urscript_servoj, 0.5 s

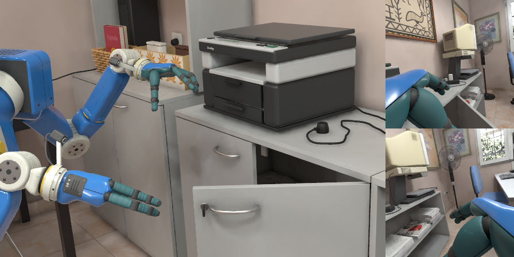R joints 11 17 -12 141 1 -78 79, 536 -125 816, 59 59 -55, 78 -60 19, 96, tips 15 -12 123, 21 106 124, 4 106 125. L joints -4 43 42 131 81 -69 28, 459 352 888, 43 -60 -67, -89 -16 -42, 96, tips 15 12 123, 21 -106 124, 4 -106 125. Torso joints 367. Base. Camera 905 -947 1225, -28 91 -30, 96 27 -7
servoj([0.1983, 0.3028, -0.2127, 2.4569, 0.0156, -1.3655, 1.3863]) # right
rq_move(0) # right
set_thumb([0.015, -0.012, 0.123]) # right
set_index([0.021, 0.106, 0.124]) # right
set_middle([0.004, 0.106, 0.125]) # right
servoj([-0.0695, 0.7575, 0.7253, 2.2778, 1.4061, -1.2111, 0.4805]) # left
rq_move(0) # left
set_thumb([0.015, 0.012, 0.123]) # left
set_index([0.021, -0.106, 0.124]) # left
set_middle([0.004, -0.106, 0.125]) # left
set_torso([0.367])
set_base([0.000, 0.000, 0.0000])

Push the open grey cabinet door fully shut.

servoj([0.1983, 0.3034, -0.2113, 2.4543, 0.0163, -1.3640, 1.3865]) # right
servoj([-0.0676, 0.7579, 0.7219, 2.2776, 1.4037, -1.2102, 0.4818]) # left
set_base([0.000, 0.000, -0.0002])
